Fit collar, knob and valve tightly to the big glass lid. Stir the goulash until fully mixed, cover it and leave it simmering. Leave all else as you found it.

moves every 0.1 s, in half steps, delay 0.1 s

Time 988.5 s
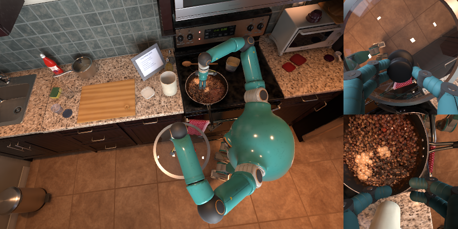C564 R530739421501600500492500400026t500478630i512521631m488521631e598691452 L492720301500600500413500550033t500526645i512476646m488475646e521674232

R497552603 L482498399500476500500e530528428
R499546606501502502500 L482498399499476498500e531528434
R500538608 L483498401499476498500e530532440
R499530611 L483498401498476501500e525540444
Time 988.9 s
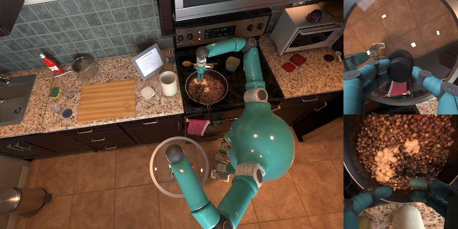C564 R529749441500600499491499400026t500478630i512521631m488521631e603696455 L489720281501600501406500535033t500526645i512476646m488475646e526679220

R498526614500502500500 L482500399498478501500
R495522613 L482498399498478501500
R495522613e482502500 L481498402500476500500
R496522615 L481498402500476500500
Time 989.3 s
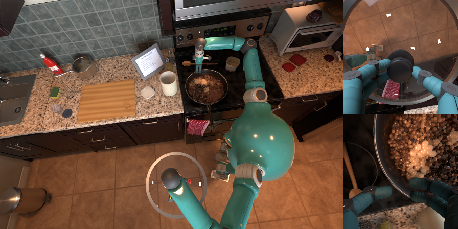C564 R529755470500600499490499401026t500478630i512521631m488521631e602699456 L484721256500600501401500515033t500526645i512476646m488475646e534690206

R496520615 L482498399497476499500
R497522612 L483498401497476499500
R496520606 L483498405500478500500
R496516583 L486496424500482500500
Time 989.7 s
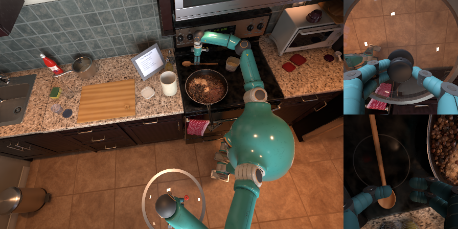C564 R528759492500600499490499401026t500478630i512521631m488521631e596701456 L480722236501600500400501499033t500526645i512476646m488475646e538695201

R497512555 L490496449498488501500
R499506528 L494496476
R498502510 L499496494
L501494502500500500500
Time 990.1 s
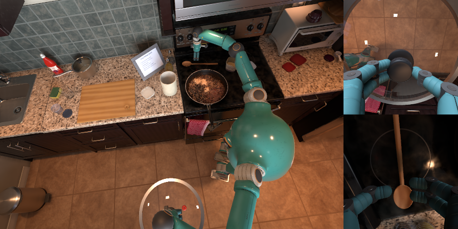C564 R528761502500600500490500401026t500478630i512521631m488521631e586704455 L478722226500600500400500492033t500526645i512476646m488475646e540698199

L501494502
hold
hold
R494520501500498500500
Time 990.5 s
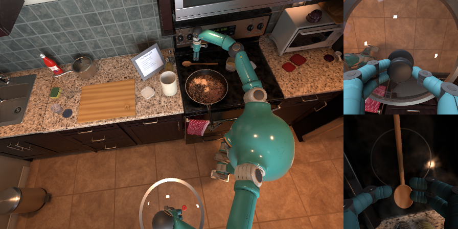C564 R527761502500600500490500401026t500478630i512521631m488521631e586704455 L478722226500600500400500492033t500526645i512476646m488475646e540698199

R488542502498496501500
R483556502
R481558503500498500500
R487552500500496500500
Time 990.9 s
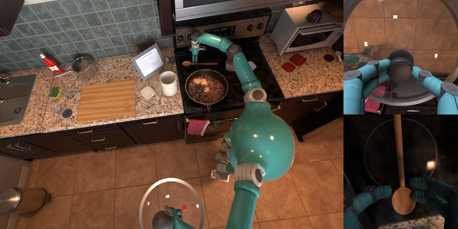C564 R525771502500600500492500400026t500478630i512521631m488521631e583708455 L478722227500600500400500492033t500526645i512476646m488475646e540698199

R494542501
R498534501
R500530500
R500518500
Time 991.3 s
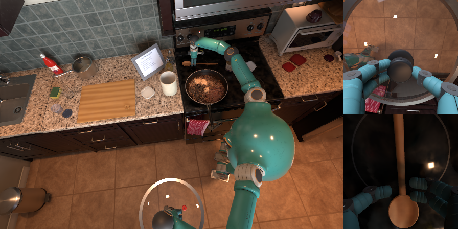C564 R523780502500600499493499400026t500478630i512521631m488521631e581713455 L478722227500600500400500492033t500526645i512476646m488475646e540698199

hold
R501500502
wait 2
R502504499
R502508499
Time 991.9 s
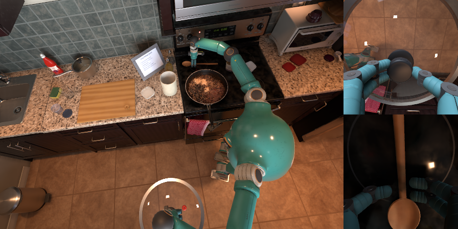C564 R523781502500600500493500400026t500478630i512521631m488521631e580713455 L478722227500600500400500492033t500526645i512476646m488475646e540698199

R501510502
R501510502
R501510502
R500500500
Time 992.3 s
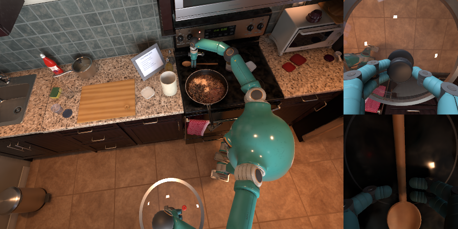C564 R523783502500600500493500400026t500478629i512521631m488521630e581714455 L478722226500600500400500492033t500526645i512476646m488475646e540698199

hold
hold
hold
hold
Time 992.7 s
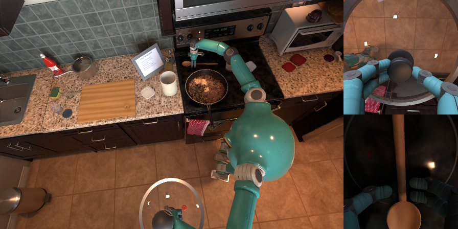C564 R523783502500600500493500400026t500478629i512521631m488521630e580714455 L478722227500600500400500492033t500526645i512476646m488475646e540698199

hold
R503498501
R503496501t500504500i500496500m500496500
Rt500505500i500495500m500495500
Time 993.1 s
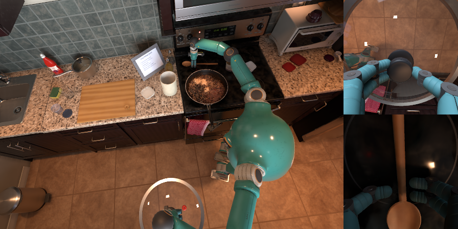C564 R523783502500600500493500400026t500478629i512521631m488521630e581714455 L478722226500600500400500492033t500526645i512476646m488475646e540698199

Ri500495500m500495500
Rt500503500i500495500m500495500
Rt500503500i500495500m500495500
Ri500495500m500495500
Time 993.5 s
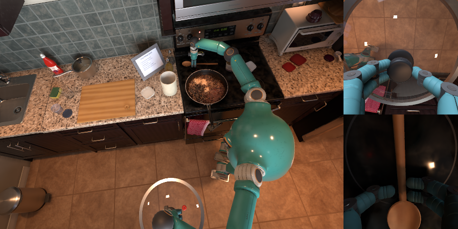C564 R523783502500600500493500400016t500483629i512515631m488516630e581714455 L478722227500600500400500492033t500526645i512476646m488475646e540698199

Rt500503500i500495500m500495500
Rt500504500i500495500m500495500
Rt500499500i500500499m500495500
Rt500506496i500495496m500495497
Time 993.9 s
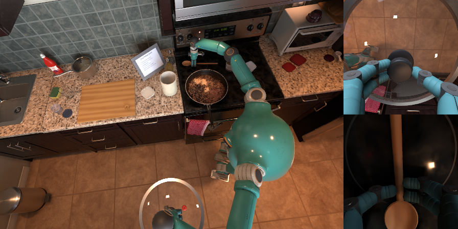C564 R523782502500600500493500400008t500485630i512510631m488509631e581713455 L478722226500600500400500492033t500526645i512476646m488475646e540698199

Rt500513491i500489493m500491493
Rt500518487i500486491m500487490
Rt500516489i500487493m500488492
Rt500518488i500485492m500486491
hold
Rt500517488
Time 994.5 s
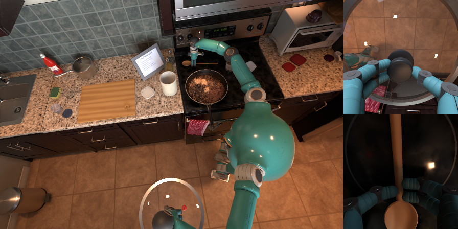C564 R523782502500600500493500400005t500487629i512509630m488509630e581714455 L478722226500600500400500492033t500526645i512476646m488475646e540698199

hold
R500498500
R500484500
R501466502
R501454502
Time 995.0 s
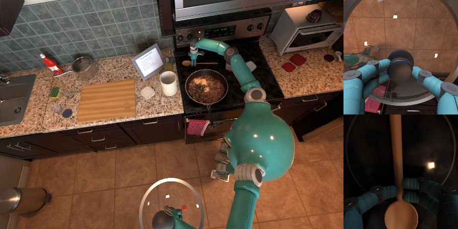C564 R523781502500600500493500400005t500487629i512509630m488509630e581713455 L478722227500600500400500492033t500526645i512476646m488475646e540698199

R500448500
R499426498
R501408493500494500500
R502414465501478506500
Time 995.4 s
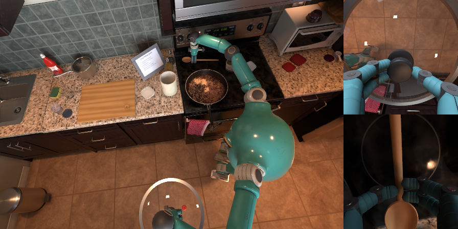C564 R523766502500600500494500400005t500487629i512509630m488509630e581707454 L478722227500600500400500492033t500526645i512476646m488475646e540698199

R503434436501462511500
R503454413500448513500
R499470397502438517500
R494476388505432518500
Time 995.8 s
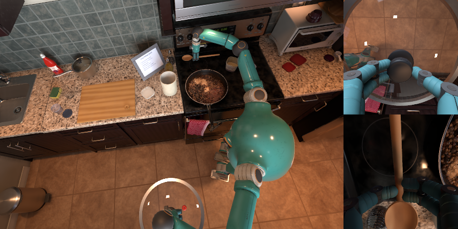C564 R523753487491600499525502403005t500487629i512509630m488509630e598701456 L479722227500600500400500492033t500526645i512476646m488475646e540698199

R491478383507430519500
R488478380510430520500
R488476380511430521500
R484476382513430520500
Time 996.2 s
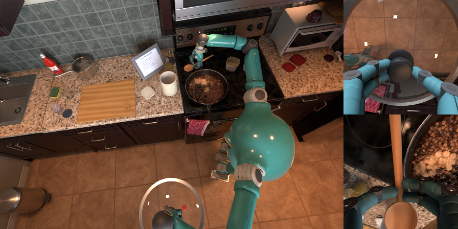C564 R521748464479598499565513425005t500487629i512509630m488509630e607700456 L478722226501600500400500492033t500526645i512476646m488475646e540698199

R482478383516432519500
R478480383519432519500e495486496
R474480383522432520500
R471480382524434521500
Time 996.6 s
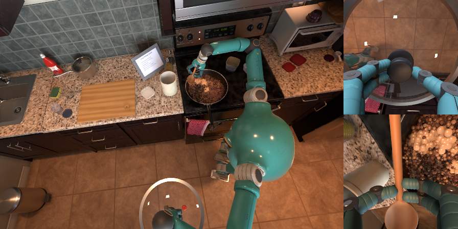C564 R515742435464593497591535476005t500487629i512509630m488509630e608698456 L478722227500600500400500492033t500526645i512476646m488475646e540697199

R468486381526436520500
R465488383529438521500e446476487
R460488383532438522500
R456488383533438521500
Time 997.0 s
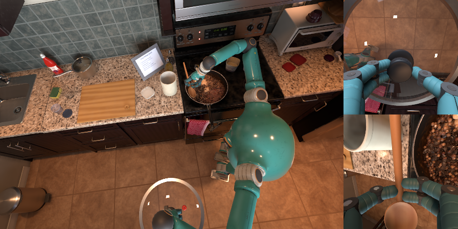C564 R508739409451587497583548529005t500487629i512509630m488509630e596693453 L478722227501600500400501492033t500526645i512476646m488475646e540698199

R453492383533440521500
R448494383536442522500e406470456
R447494383539444523500e404468444
R443494381541444524500e399472431
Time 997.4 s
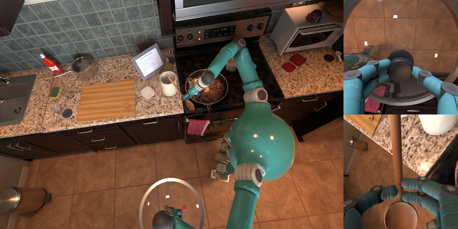C564 R496737382439579494551544574005t500487629i512509630m488509630e575687443 L478722227500600500400500492033t500526645i512476646m488475646e540698199

R441496382543446523500e401478421
R440490383546448524500e409476412
R439492385546452524500e417482404
R443490403540460520500
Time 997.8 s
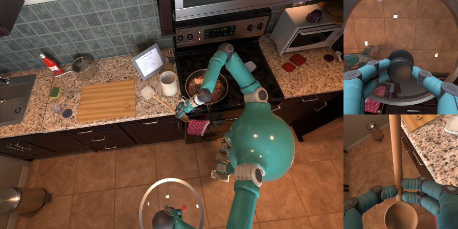C564 R483736355429570493510519598005t500487629i512509630m488509630e555682424 L478722227501600500400500492033t500526645i512476646m488475646e540698199

R450494429530472514500
R466496461516484510500
R486498487
hold
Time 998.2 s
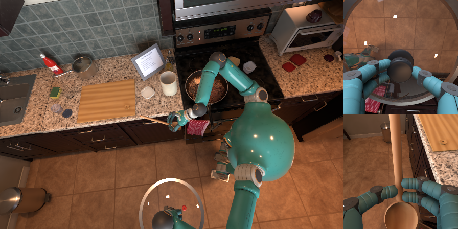C564 R474735342424565493491500600005t500487629i512509630m488509630e548682414 L478722226500600500400500492033t500526645i512476646m488475646e539698199

hold
R501500502500500500500
hold
B500500499
B500500494
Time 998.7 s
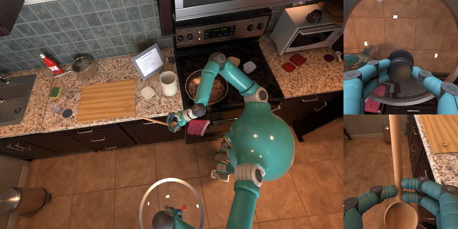C564 R474734342424564493491500600005t500487629i512509630m488509630e548682414 L478722226500600500400500492033t500526645i512476646m488475646e540698199

B499500485
B499500474
R503498501 B498501463
B498501454
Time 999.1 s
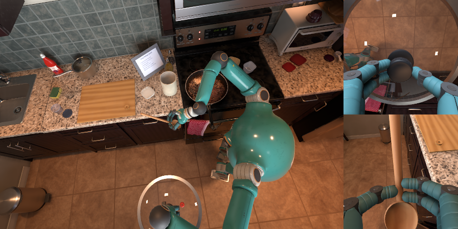C564 R475734347424564496495500600005t500487629i512509630m488509630e552682416 L475722232500600500400500496033t500526645i512476646m488475646e535698202

B498501446
B498500439
B497501432
B496501428
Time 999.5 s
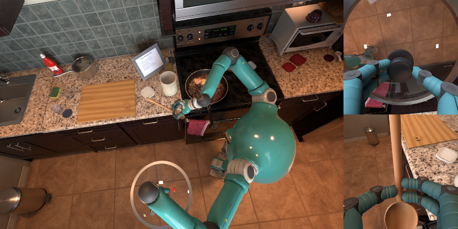C564 R484734370424565510514500599005t500487629i512509630m488509630e576682425 L462722257501600500401501515033t500526645i512476646m488475646e512698219

B496501424
R502498499 B497501422
B497501421
B497501422
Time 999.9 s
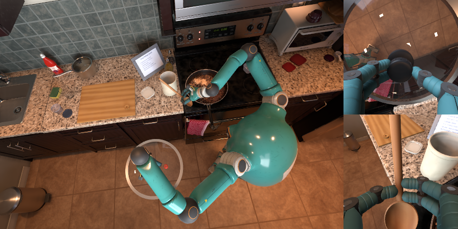C564 R498734393428564525533500594005t500487629i512509630m488509630e596682427 L454722287500600500406501534033t500526645i512476646m488475646e497698236

B497501424
B497501427
B497501432
B497501438
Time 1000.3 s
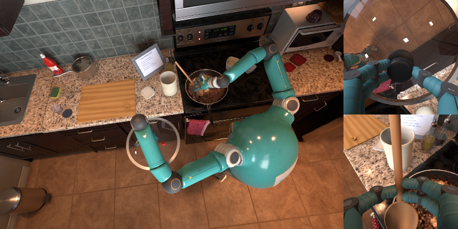C564 R522734417437564543556500583005t500487629i512509630m488509630e628682425 L452722326500600499418501558033t500526645i512476646m488475646e480698269

B497501446
B498500454
B499500463
B499500473
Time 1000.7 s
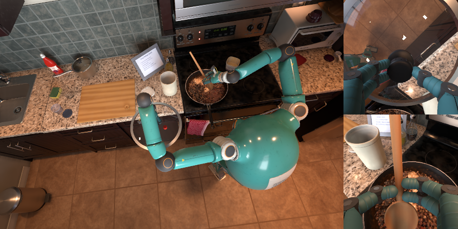C564 R540734429444564552569500573005t500487629i512509630m488509630e644682420 L456722350500600499428501570033t500526645i512476646m488475646e475698287

B499500484
B499500493
hold
hold
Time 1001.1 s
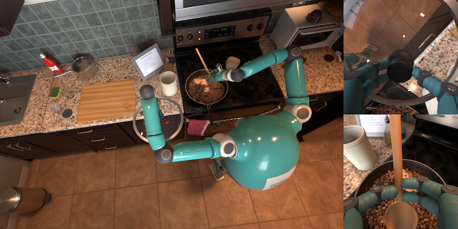C564 R545734431447564555572500569005t500487629i512509630m488509630e648682418 L458722356500600499431500573033t500526645i512476646m488476646e474698291

hold
hold
hold
hold
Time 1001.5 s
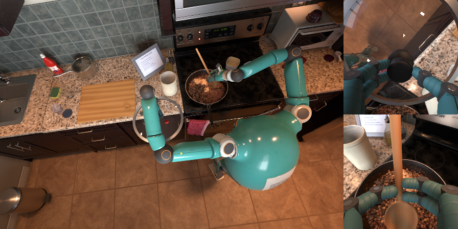C564 R545734431447565555572500570005t500487629i512509630m488509630e647682418 L457722356500600500431500573033t500526645i512476646m488476646e474698291

R516514492505496504500
R535530484510492511500
R552546478515486517500
R558554472517484520500
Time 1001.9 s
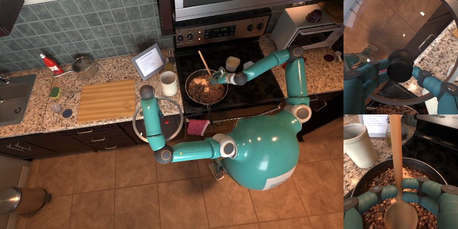C564 R551740428439557556568500574005t500487629i512509630m488509630e654686421 L457722356500600500431500573033t500526645i512476646m488476646e474698291

R551548472514486518500
R532538479511490512500
R498540488508492507500e490536516
R464546496504492503500e460534514
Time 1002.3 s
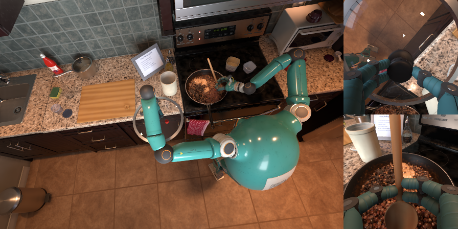C564 R557750424429545555561500579005t500487629i512509630m488509630e660696426 L458722356500600500431500573033t500526645i512476646m488475646e474698291

R424536519500492500500e440528511
R396518542500492500500e432522504
R386506554500492500500e427516497
R384500555500492500500e424514492
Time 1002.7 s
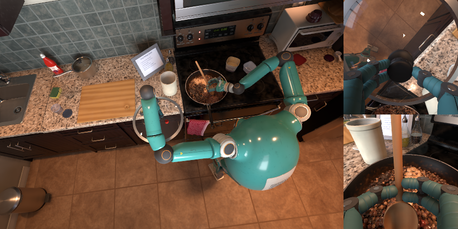C564 R537755431426545550556500583005t500487629i512509631m488509630e645701427 L457722356500600500431500573033t500526645i512476646m488476646e474697291

R384500551500492500500e419516488
R385488548501492502500e420510480
R401476544501492502500e429500476
R417462540501492502500e441488472
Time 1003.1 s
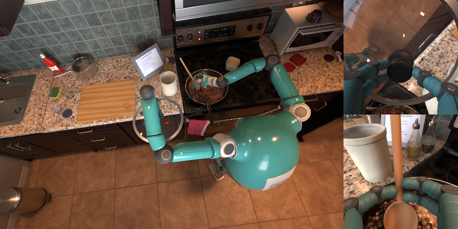C564 R515754440424546546552500585005t500487629i512509631m488509630e632703424 L457722356500600500431500573033t500526645i512476646m488476646e474698291

R431476536501492502500
R444502531500492500500
R489528526500492500500
R536536517501492502500
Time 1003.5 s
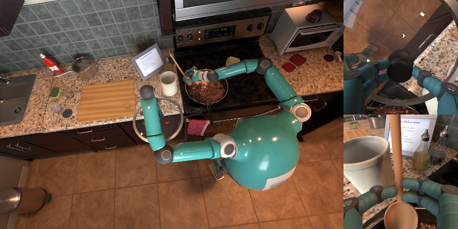C564 R501752447421546542547500588005t500487629i512509631m488509630e620703419 L457722356500600500431500573033t500526645i512476646m488476646e474697291

R582528503499494503500
R611510488498492501500
R623500481500492500500e624488531
R620494476500492500500e619482517
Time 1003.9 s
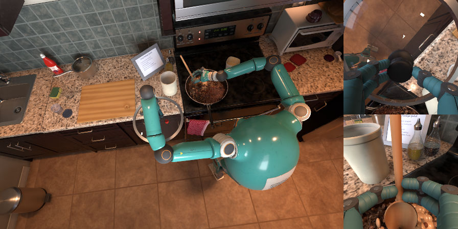C564 R520756447419545537542500591005t500487629i512509630m488509630e636707426 L457722356500600500431500573033t500526645i512476646m488476646e474697291

R602472470499492498500
R585448463499492498500
R589440468500492500500
R602448479500492500500e606450470
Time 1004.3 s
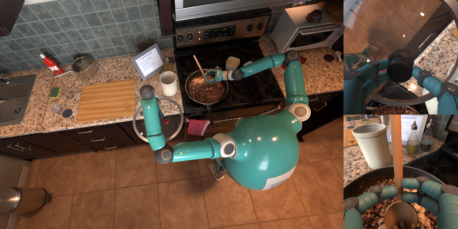C564 R544747440417545532536500593005t500487629i512509630m488509630e665698426 L457722356500600500431500573033t500526645i512476646m488476646e474698291

R602484497499492498500e603474469
R584524506499492498500e583512482
R537552497497492499500e537546506
R490548480500492500500e498560521
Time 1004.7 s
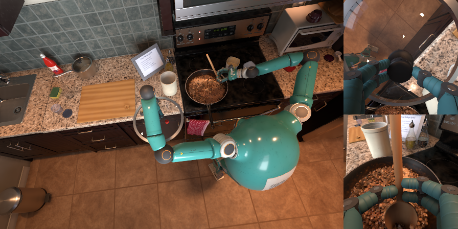C564 R561749440416546528532500595005t500487629i512509630m488509630e680696422 L458722356500600499431501573033t500526645i512476646m488476646e474698291

R480530483
R492512493500498500500
hold
hold
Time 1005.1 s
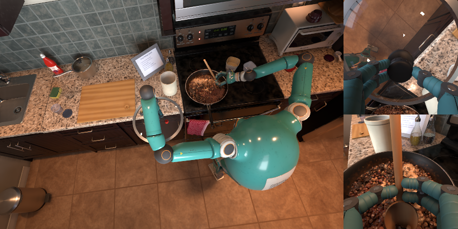C564 R558754437415546525528500596005t500487629i512509631m488509630e680704425 L457722356500600500431500573033t500526645i512476646m488476646e474697291

hold
hold
hold
hold
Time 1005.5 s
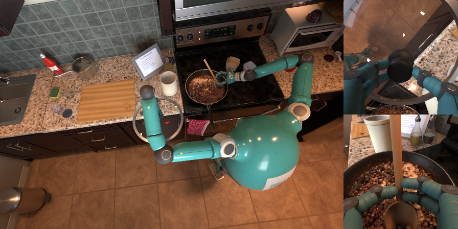C564 R558754437415546525528500596005t500487629i512509631m488509630e680704425 L457722356500600500431500573033t500526645i512476646m488476646e474697291

R449504488500496500500
R394508478500494500500
R371508472500492500500e371514521
R373502471501492502500e376504508
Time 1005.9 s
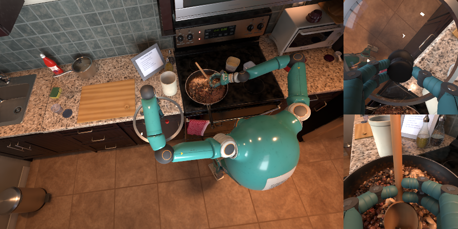C564 R540755433414546521524500597005t500487629i512509631m488509630e662706429 L457722356500600499431500573033t500526645i512476646m488476646e474697291

R377496467501492502500e379504497
R383490466501494502500e385502487
R396476473501494502500e400482475
R409466481501492502500e416464467
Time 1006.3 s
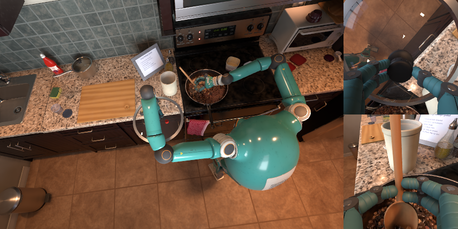C564 R514753426413546517519500598005t500487629i512509631m488509630e637704426 L457722356500600500431500573033t500526645i512476646m488476646e474697291

R423478486501492502500e424474467
R437504492500494500500
R475528513500494500500
R520548535498492501500
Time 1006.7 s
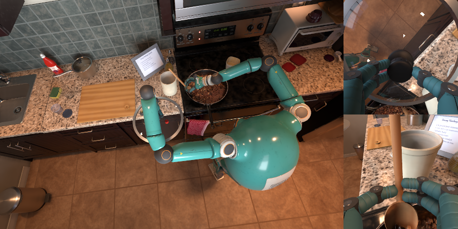C564 R501753424412546512513500599005t500487629i512509631m488509630e624701421 L457722355500600500431500573033t500526645i512476646m488476646e474698291

R565536552499492503500
R596514559501492502500
R607502560500492500500
R607492555499492498500
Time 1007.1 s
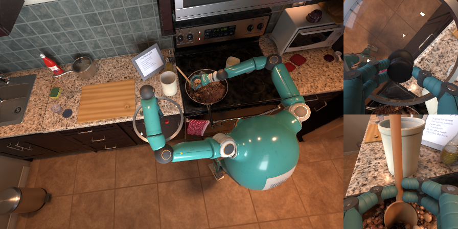C564 R519758436411545506507500600005t500487629i512509631m488509630e640702427 L458722356500600500431500573033t500526645i512476646m488476646e474698291

R596466538499492498500
R588440522500492500500
R595432519500494500500e570420466
R607444524e576434465
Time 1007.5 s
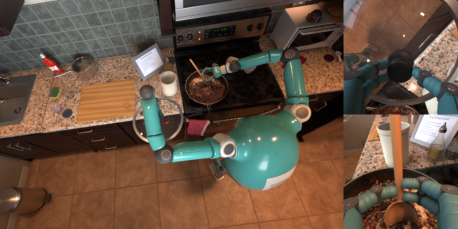C564 R537749443411545502502500600005t500487629i512509631m488509630e652691424 L457722356500600500431500573033t500526645i512476646m488476646e474698291

R606484522e582474480
R591528511497504499500e576516499
R546552492500506500500
R494554471502506499500
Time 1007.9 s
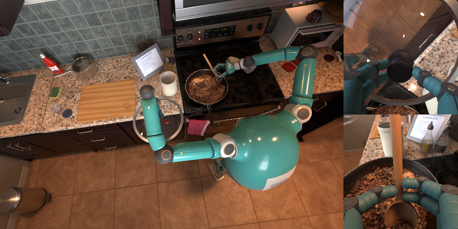C564 R558750446411545504504500600005t500487629i512509631m488509630e672688421 L458722356500600500431500573033t500526645i512476646m488476646e474697291

R442540453501508497500
R407518442500508500500
R392506439500508500500
R390500440501508502500e408556523
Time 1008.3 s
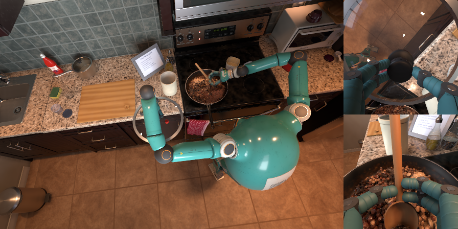C564 R543756436411546508509500600005t500487629i512509631m488509630e668699427 L457722356500600500431500573033t500526645i512476646m488476646e474697291

R387496441501508502500e393544510
R383492452501508502500e386530498
R382472484501508502500e386494480
R392462517501508502500e395470466
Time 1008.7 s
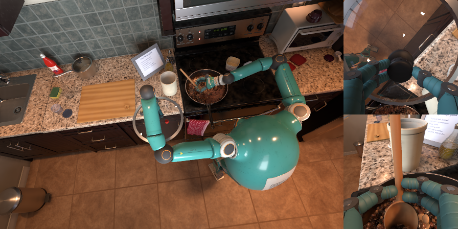C564 R518754425412546513515500599005t500487629i512509631m488509630e645708429 L457722356500600500431500573033t500526645i512476646m488476646e474698291

R434468520
hold
hold
hold
